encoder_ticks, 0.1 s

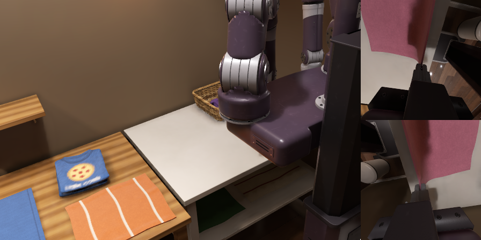R joints 24 25 56 109 0 -11 -114, 259 -277 102, 1 0 -100, 100 0 1, 4. L joints -52 20 70 78 1 13 -39, 251 -53 102, 0 -1 -100, -100 -1 0, 3. Torso joints 822. Base. Camera -541 664 806, 77 -37 -52, -49 -87 -10
2319,2335,2689,3289,2046,1918,753,4,1462,2272,2842,2932,2056,2190,1610,3,822,0,0,2048

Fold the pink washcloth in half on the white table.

2277,2381,2640,3216,2035,1995,806,7,1525,2337,2798,2867,2049,2236,1553,6,822,0,0,2048
